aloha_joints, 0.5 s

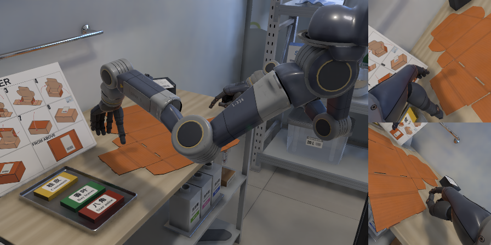R joints 19 4 9 102 37 -69 -48, 486 -277 793, 25 8 -97, 92 30 26, 0, tips 33 78 94, 29 110 122, 5 40 64, -10 38 59, -22 37 55. L joints 29 59 -49 59 48 -75 -12, 642 215 855, -13 6 -99, -89 42 15, 96, tips 15 12 123, 21 -106 124, 4 -106 125, -13 -107 122, -28 -104 102. Torso joints 542. Base. Camera -22 970 1372, 44 -79 -43, -87 -50 2
[0.500, 1.033, -0.860, 1.033, 0.837, -1.302, -0.212, 1.00, 0.015, 0.012, 0.123, 0.021, -0.106, 0.124, 0.004, -0.106, 0.125, -0.013, -0.107, 0.122, -0.028, -0.104, 0.102, 0.333, 0.076, 0.159, 1.776, 0.650, -1.209, -0.840, 0.00, 0.033, 0.078, 0.094, 0.029, 0.110, 0.122, 0.005, 0.040, 0.064, -0.010, 0.038, 0.059, -0.022, 0.037, 0.055, 0.542, 0.000, 0.000, 0.000]

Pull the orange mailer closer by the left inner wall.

[0.442, 1.012, -0.855, 0.905, 0.825, -1.188, -0.258, 1.00, 0.015, 0.012, 0.123, 0.021, -0.106, 0.124, 0.004, -0.106, 0.125, -0.013, -0.107, 0.122, -0.028, -0.104, 0.102, 0.334, 0.079, 0.160, 1.762, 0.654, -1.202, -0.850, 0.00, 0.033, 0.078, 0.095, 0.029, 0.110, 0.122, 0.005, 0.040, 0.064, -0.010, 0.038, 0.058, -0.022, 0.037, 0.055, 0.542, 0.000, 0.000, 0.000]
